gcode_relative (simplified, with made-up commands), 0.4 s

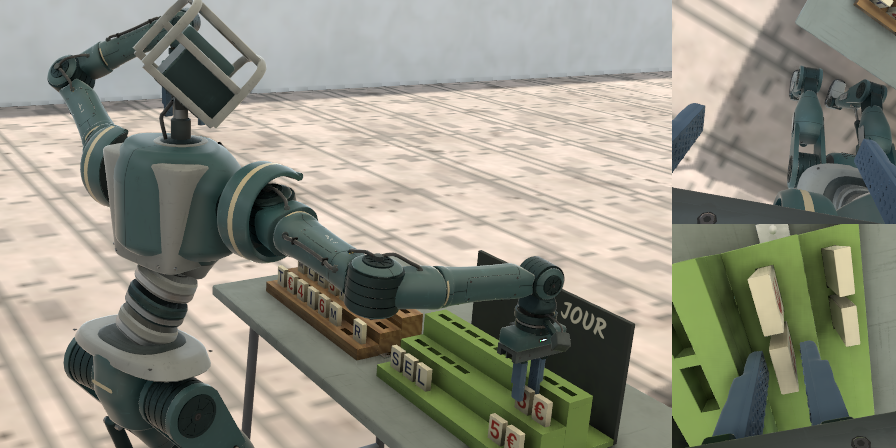R 237 -666 108, -1 1 -100, -95 30 1, 25. L 268 277 434, 1 0 -100, 0 -100 0, 110. Base. Camera -1053 -1325 846, 72 62 -31, 66 -75 4

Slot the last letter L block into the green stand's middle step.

T1 G91 G1 X0.3 Y0.5 Z6.6
